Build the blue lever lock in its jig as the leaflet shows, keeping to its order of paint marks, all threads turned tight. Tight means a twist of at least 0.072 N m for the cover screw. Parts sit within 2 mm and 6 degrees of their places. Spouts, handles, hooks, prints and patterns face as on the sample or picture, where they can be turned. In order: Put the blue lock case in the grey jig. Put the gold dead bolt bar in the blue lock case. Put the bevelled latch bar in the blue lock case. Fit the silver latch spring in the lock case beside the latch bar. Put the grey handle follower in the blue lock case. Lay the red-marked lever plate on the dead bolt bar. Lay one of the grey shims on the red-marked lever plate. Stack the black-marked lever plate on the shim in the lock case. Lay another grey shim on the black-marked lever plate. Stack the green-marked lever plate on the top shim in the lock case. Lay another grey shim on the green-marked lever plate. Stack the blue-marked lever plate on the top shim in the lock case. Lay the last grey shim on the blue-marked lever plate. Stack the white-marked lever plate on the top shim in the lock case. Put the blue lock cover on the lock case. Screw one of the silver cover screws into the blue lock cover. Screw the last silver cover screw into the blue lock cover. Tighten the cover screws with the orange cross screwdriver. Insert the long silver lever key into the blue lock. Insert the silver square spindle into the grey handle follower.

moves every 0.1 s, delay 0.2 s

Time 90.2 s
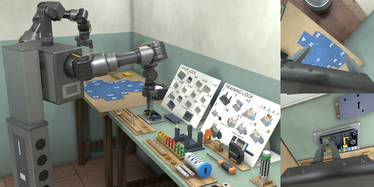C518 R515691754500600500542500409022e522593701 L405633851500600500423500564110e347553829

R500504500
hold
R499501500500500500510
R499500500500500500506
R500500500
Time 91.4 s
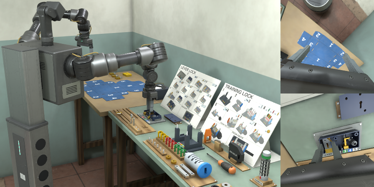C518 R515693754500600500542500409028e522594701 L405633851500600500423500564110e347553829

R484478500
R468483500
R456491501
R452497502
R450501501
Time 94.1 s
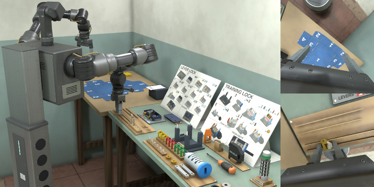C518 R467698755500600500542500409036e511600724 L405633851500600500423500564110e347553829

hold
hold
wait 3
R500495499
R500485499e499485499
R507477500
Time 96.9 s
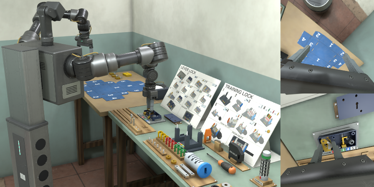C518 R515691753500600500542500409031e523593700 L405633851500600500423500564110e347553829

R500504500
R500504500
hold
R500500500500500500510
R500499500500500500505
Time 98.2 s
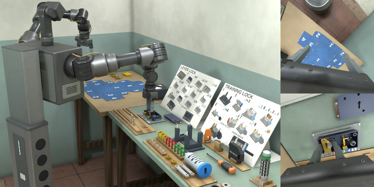C518 R515693753500600500542500409036e523594700 L405633851500600500423500564110e347553829

R513478494500482500500
R524485488500467500500
R531494484500458500500
R534499483500455500500
R534501484500455500500e504503486
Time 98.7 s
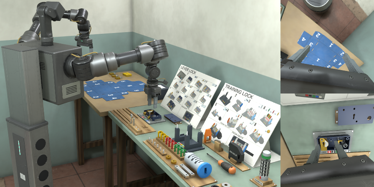C518 R520685751500600500563500422054e523589696 L405633851500600500423500564110e347553829

R533500484500455500500e505508485
R532501484500455500500e504507488
R532501485500455500500e503505490
R529502486500460499500e502504493
R525504488500466499500e502507495
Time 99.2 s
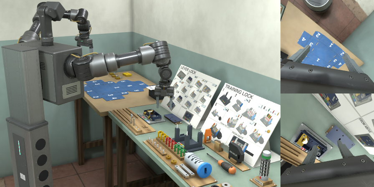C518 R537685743499600500600501490065e525590688 L405633851500600500423500564110e347553829

R517507491500476500500e502509497
R510508495500486500500
R505506498500493500500
hold
hold
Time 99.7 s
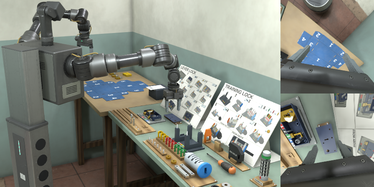C518 R549688737500600500591500541065e526593686 L405633851500600500423500564110e347553829

hold
R499506499
R499513499
R499518499
R499518500
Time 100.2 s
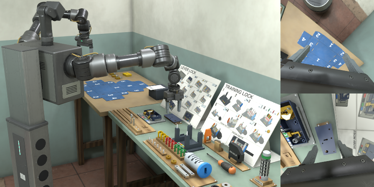C518 R549690737500600500590500543065e526594686 L405633851500600500423500564110e347553829

R499515499
R500510500
R500505500
R500502500
hold
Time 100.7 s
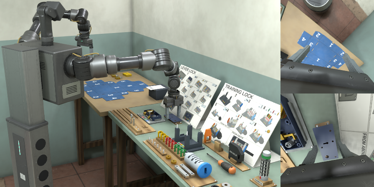C518 R549698737500600500590500543065e527599687 L405633851500600500423500564110e347553829

R500500500500500499483
hold
hold
hold
hold
hold
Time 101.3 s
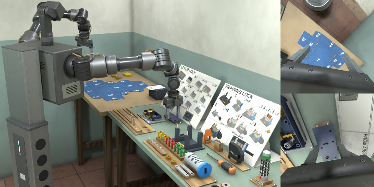C518 R549698737501600500590500543058e527599687 L405633851500600500423500564110e347553829

R499493500
R499482500
R491474502
R474475507
R459481511500501500500
R451490513
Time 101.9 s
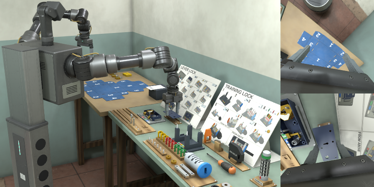C518 R546691737501600500590499543057e527596686 L405633851500600500423500564110e347553829

R450498514
R454501513
R465504509
R478507506
R489507503500501501500
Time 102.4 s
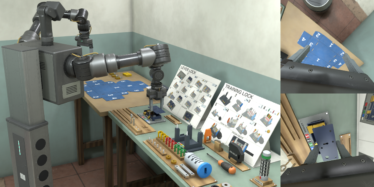C518 R523688744501600500591499542057e526593688 L405633851500600500423500564110e347553829

hold
hold
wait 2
R500501500
R500503500500499500500
R500504500
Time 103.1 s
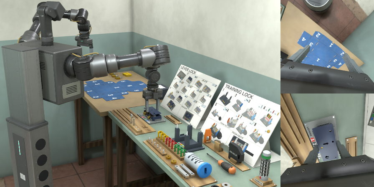C518 R518690745500600500591500541057e525595691 L405633851500600500423500564110e347553829

R500504500
R500505499
R499505499
R499503500
hold
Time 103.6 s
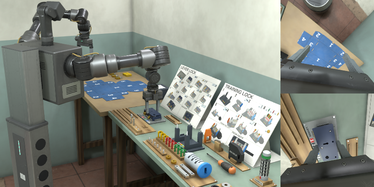C518 R519692745500600500591500542057e525596691 L405633851500600500423500564110e347553829

R500500500500500500510
R500500500500500500508
hold
hold
hold
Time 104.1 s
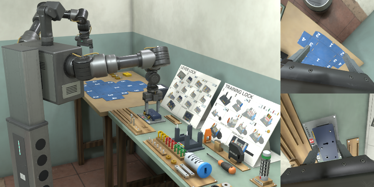C518 R518693745500600500591500542067e525597691 L405633851500600500423500564110e347553829

hold
R500498500e499494502 L500498500
R500491500e499488501 L500491500e500492500
R500482500e500481500 L500482500e500483500
R500475499e500476499 L500475499e500476499
R499472499e500474499 L499472499e500474498
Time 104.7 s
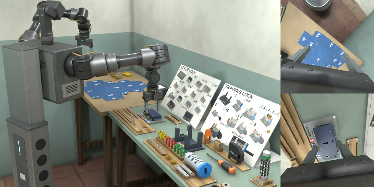C518 R519691745500600500591500542065e525594692 L405630852500600500423500564110e347552829

R500474500e500476499 L499474500e500476499
R500476500e500477500 L500476500e500477500
R500481500e500480501 L501481500e500479501
R500489500e500486502 L500488500e500485502
hold
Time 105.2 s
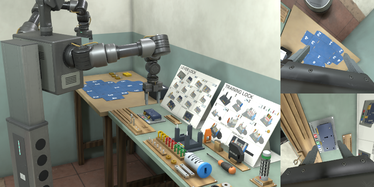C518 R518678745500600500591500542065e525582691 L405617851500600500423500564110e347540829

hold
hold
hold
hold
R496499492500496500460
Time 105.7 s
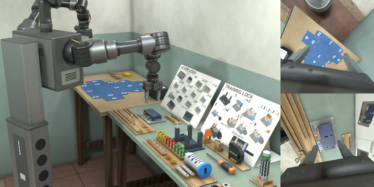C518 R519676745500600500591500542065e525578692 L405615851500600500423500564110e347536829

R491500483500492500460 L500500500
R486501472500487500460
R483502465500483500500
R481502461500481500463
R480502460500481500500
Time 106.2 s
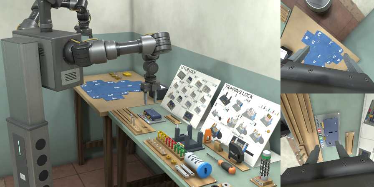C518 R514676737500600500584500554044e526578686 L405615852500600500423500564110e347536829

R480502460500481501500
R480502460500481501500e501500469
R480502461499481500500
R480502461499481500500
R480504461500481500500
